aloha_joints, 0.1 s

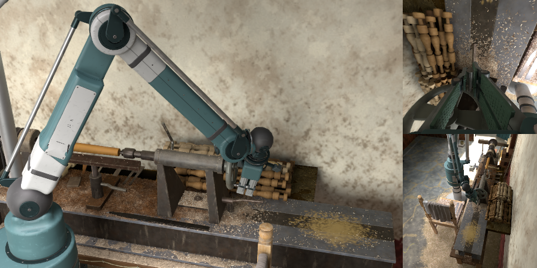R joints -1 30 140 25 90 -154, 780 142 130, -1 42 -91, -43 -82 -38, 14. Torso joints 174. Camera 247 -1465 1274, 19 86 -48, 97 -23 -1
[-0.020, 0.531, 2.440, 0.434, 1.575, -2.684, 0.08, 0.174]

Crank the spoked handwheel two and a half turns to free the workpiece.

[-0.071, 0.540, 2.396, 0.435, 1.553, -2.634, 0.00, 0.175]
